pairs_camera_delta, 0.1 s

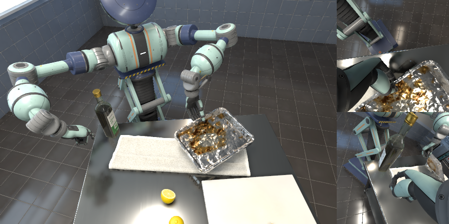R -372 139 867, -12 77 63, 79 -31 53, 0, tips 33 78 94, 29 110 121, 6 40 64, -10 38 59. L 159 36 979, 42 91 -1, 27 -14 -95, 4, tips 14 -35 125, 21 -53 125, 4 -54 124, -13 -52 122. Camera 842, -5 -69 -72

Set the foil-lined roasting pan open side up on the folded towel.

R: position x=+0 y=+0 z=+0 thumb thumb_x=+0 thumb_y=+1 thumb_z=+1 index index_x=+0 index_y=+0 index_z=+0 middle middle_x=+0 middle_y=+0 middle_z=+0 ring ring_x=+0 ring_y=+0 ring_z=+0 | L: position x=-20 y=+8 z=-2 rotation rx=+0.0 ry=+6.0 rz=+6.0 grip=-4 thumb thumb_x=+1 thumb_y=-19 thumb_z=-7 index index_x=-1 index_y=+11 index_z=-4 middle middle_x=+0 middle_y=+4 middle_z=-2 ring ring_x=+0 ring_y=+2 ring_z=-1
